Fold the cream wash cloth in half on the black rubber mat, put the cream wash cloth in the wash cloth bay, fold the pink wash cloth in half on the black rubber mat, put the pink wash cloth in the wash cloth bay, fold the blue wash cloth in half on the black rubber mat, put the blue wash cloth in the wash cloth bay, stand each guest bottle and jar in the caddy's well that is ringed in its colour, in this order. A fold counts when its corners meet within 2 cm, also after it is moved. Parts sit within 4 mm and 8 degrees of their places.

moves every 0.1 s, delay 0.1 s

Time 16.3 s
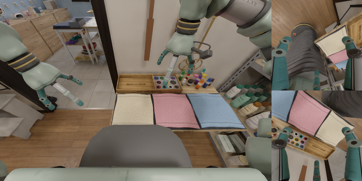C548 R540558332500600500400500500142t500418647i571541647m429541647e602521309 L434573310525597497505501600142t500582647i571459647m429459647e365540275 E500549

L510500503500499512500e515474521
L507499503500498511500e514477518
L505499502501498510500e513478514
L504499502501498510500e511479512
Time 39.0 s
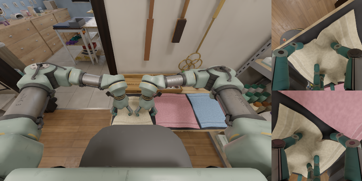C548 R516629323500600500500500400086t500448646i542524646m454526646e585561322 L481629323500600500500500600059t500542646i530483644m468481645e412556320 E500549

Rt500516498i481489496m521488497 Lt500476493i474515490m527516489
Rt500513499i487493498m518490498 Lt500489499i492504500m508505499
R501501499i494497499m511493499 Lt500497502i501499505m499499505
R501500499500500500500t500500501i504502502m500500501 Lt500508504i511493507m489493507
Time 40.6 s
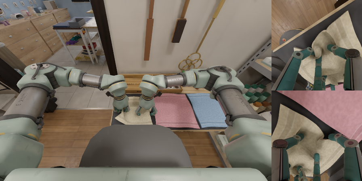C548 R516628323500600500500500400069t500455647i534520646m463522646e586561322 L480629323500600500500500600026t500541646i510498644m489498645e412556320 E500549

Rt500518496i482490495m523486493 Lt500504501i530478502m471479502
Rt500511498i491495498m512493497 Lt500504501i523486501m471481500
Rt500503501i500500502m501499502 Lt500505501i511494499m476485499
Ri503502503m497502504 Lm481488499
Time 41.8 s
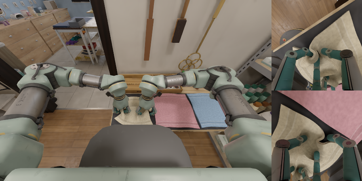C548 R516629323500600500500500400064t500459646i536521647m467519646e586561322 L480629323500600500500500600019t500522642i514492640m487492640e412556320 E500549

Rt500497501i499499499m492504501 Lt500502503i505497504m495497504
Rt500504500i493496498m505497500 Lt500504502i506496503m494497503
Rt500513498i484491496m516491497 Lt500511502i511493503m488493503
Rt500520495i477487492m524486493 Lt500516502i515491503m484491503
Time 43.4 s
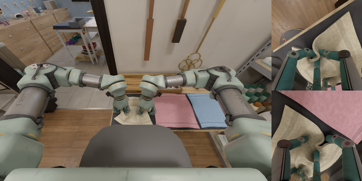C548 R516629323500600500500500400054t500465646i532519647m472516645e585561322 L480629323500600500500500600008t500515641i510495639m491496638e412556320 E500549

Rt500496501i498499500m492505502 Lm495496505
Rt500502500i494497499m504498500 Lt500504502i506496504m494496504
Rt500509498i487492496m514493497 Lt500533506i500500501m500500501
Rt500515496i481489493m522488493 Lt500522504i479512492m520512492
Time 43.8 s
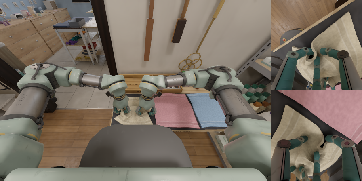C548 R516629323500600500500500400051t500466646i527516646m470517646e586561322 L480629323500600500500500600021t500523645i515492644m487492643e412556320 E500549

Rt500514496 Lt500499496i461522482m537522483
Rt500508499i494496499m509495498 Lt500495496i471517490m528516491
Rt500502501i501501502m500500502 Lt500499498i479507493m521507494
Rt500499502i504502504m496502504 Lt500507502i482500494m517500495
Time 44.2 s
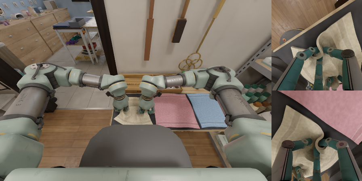C548 R516629323500600500500500400020t500478643i515509642m487508641e585561322 L481628323500600500500500600015t500528643i509506647m493506647e412556320 E500549

Ri504502503m496502503 Lt500506502i483499493m515499494
Rt500496502i506503503m493504503 Li495492497m502492498
Rt500492502i509505502m489506503 Lt500500501i511483499m486483500
Rt500490502i510506502m487507503 Li519479499m478479500
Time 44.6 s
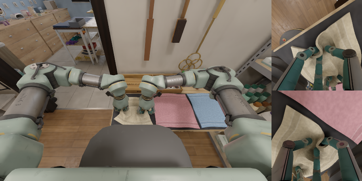C548 R516629323500600500500500400029t500477645i521512646m482510644e586561322 L481629324500600500500500600018t500533645i510500647m492501646e412556320 E500549

Rt500489502m487507503 Lt500500502i521481499m477480500
Rt500490502m488507503 Li514490499m478483499
Rt500491502m489507502 Li506496500m482486500
Rt500492502m489507502 Li501500500m487490499
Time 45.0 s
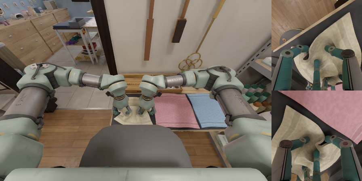C548 R516629323500600500500500400046t500469646i528516647m475514645e586561322 L480629324500600500500500600053t500533647i529483646m469481645e412556320 E500549

Rt500493502m490507502 Lt500499500i501500500m490494500
Rt500493502m491506503 Lt500494498i493504498m506505500
Rm491506503 Lt500487496i485509495m518513497
Lt500479492i476514489m529519491
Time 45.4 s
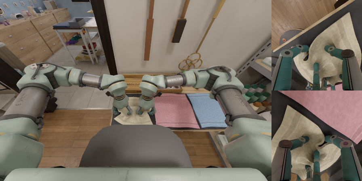C548 R516629323500600500500500400049t500467646i528516647m472516646e586561322 L481629324500600500500500600046t500529646i524486645m468481645e412556320 E500549

Lt500481492i479512489m527516490
Lt500490497i490506496m513508496
Lt500500502i502499503m500500503
Lt500503504i505497506m494496506
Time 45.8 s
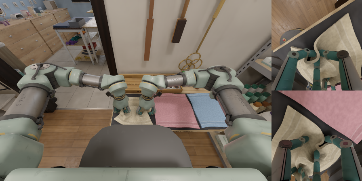C548 R516628323500600500500500400049t500467647i528516647m472516646e586561322 L480629323500600500500500600009t500514641i509495639m489494639e412556320 E500549

Rm491506502 Li506496506m494496505
Rm491506503 Lt500502503
Rm490507503
Lt500501502m498499502
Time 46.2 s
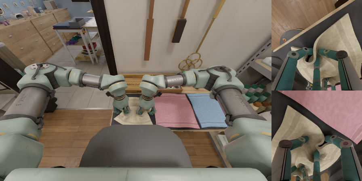C548 R516628323500600500500500400049t500467647i528516647m472516646e586561322 L480629323500600500500500600017t500515644i514492644m484491644e412556320 E500549

Li501499501m497499502
Lm497498502
Li501499501
Rt500495501
Rt500504500i495498500m501500501 Lt500503502i501499501
R500501499t500505500m503498500 L500499499t500507502i504498501m495498502
Rt500512500i490494500m509495500 Lt500506502i502499501m498499502
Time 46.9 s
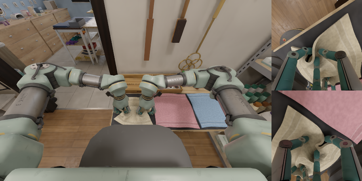C548 R516628323500600500500500400046t500468647i526515647m473516647e586561322 L480629323500600500500500600020t500515645i516490646m483490645e412556320 E500549

Rt500511496i488493495m513492495
Rt500522490i475485486m528483486 Lt500504501
R501501499t500530484i466480475m538478474 Lt500504501
Rt500523488i474485481m528483480 Lt500505501
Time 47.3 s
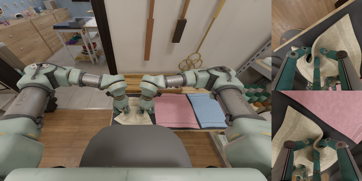C548 R516629323500600500500500400004t500487640i508503639m491503639e586561322 L481628323500600500500500600024t500519646i518489647m483490646e412556320 E500549

Rt500516492i479490486m521490486 Lt500500501i497502500m501500501
Rt500515492m521490486 Lt500497501i496503500m503502501
Rt500516492i479489486 Li496503500
Rt500518490i477488484m523489484 Li499501500m501501500
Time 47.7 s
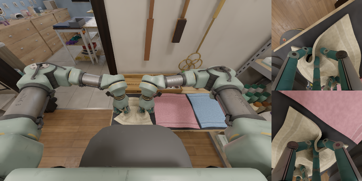C548 R516629323500600500500500400003t500488642i508503640m492502640e586561322 L481628323500600500500500600020t500519647i515492647m485491647e412556320 E500549

Rt500519489i476488483m524489483 Lt500489495i487508493m513508493
Rt500520488m525488482 Lt500480489i476514484m524514484
Ri475487481 Lt500475485i470517477m530518477
Rt500520487m526488481 Lt500478486i472515477m527515477
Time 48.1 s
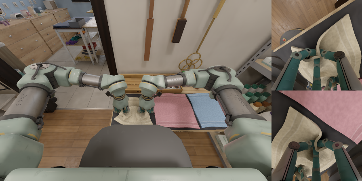C548 R516629323500600500500500400002t500490643i508503641m492502641e586561322 L481629323500600500500500600003t500511644i508496643m493496643e412556320 E500549

Li472515476
Lt500478485m526515477
Rt500520487i474487480
hold
Lt500478486
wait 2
R500498499 L500497500
R500496500 L500495500
R500494501 L500493501
R501492502 L500491501
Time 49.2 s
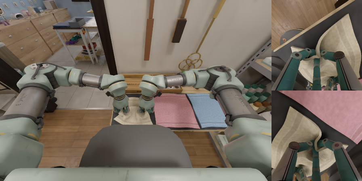C548 R516628323500600500500500400002t500490643i508503641m492501642e586560322 L481628323500600500500500600002t500510643i508496643m493496643e412556320 E500549

R501490502m526489480 L499490501
R501488502t500520487 L499488502
R501487503i474486480 L499487502
R501486503 L499486502
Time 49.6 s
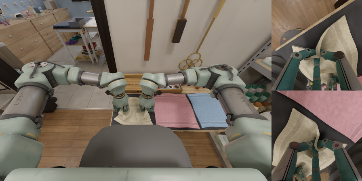C548 R516626324500600500500500400001t500490643i507504641m492500641e586558322 L480625324500600500500500600002t500510643i508496643m493496643e411553320 E500549

R501486503t500520487 L499486502
R501485503 L499486503
R501486503 L499486503
R501486503i474485479m526491480 L499486503
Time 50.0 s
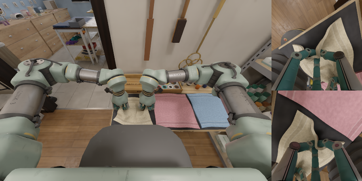C548 R517621325500600500500500400001t500491643i507504641m492498641e586555322 L480621325500600500500500600002t500510643i508496643m493496643e411551320 E500549

R501486503 L499486502
R501486503 L499487502
R501488503 L499488502
R501489502 L500489502
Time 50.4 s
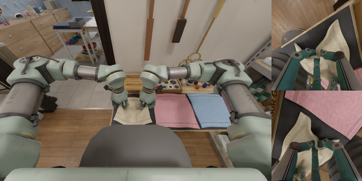C548 R517617326500600500500500400001t500491643i507504642m493498641e587552322 L480617326500600500500500600002t500510643i508496643m493496643e411548320 E500549

R500491501 L500490501
R500492501 L500492501
hold
hold
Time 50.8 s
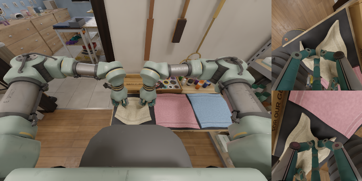C548 R517615327500600500500500400001t500491643i507504642m493498641e587551322 L480615327500600500500500600002t500510643i508496643m493496643e411546320 E500549

R500498499 L500498499
hold
hold
hold
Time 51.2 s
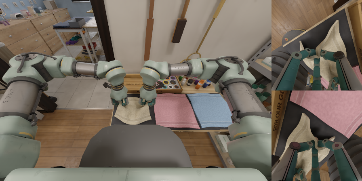C548 R517615327500600500500500400001t500491643i507504642m493498641e587550322 L480614327500600500500500600002t500510643i508496643m493496643e410546320 E500549

R501497500 L500497500
R501496501 L499495501
R501494503 L499493503
R501492503 L499492503
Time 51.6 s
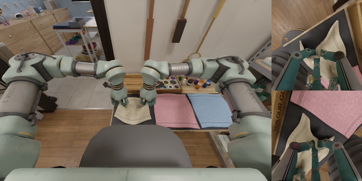C548 R517614328500600500500500400001t500491643i507504642m493498641e587550322 L479614327500600500500500600002t500510643i508496643m493496643e410546320 E500549

R502491504 L498491504
R502490505 L498490504
R503489506 L498489505
R502488506 L498488506
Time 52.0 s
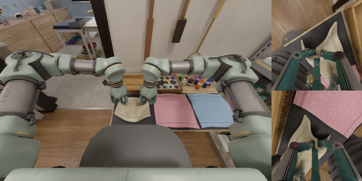C548 R518611329500600500500500400001t500491643i507504642m493498641e587548321 L479611329500600500500500600002t500510643i508496643m493496643e410544319 E500549

R503487506 L498488507
R503487506 L497487507
R503486507 L497487507
R503486507 L497486507
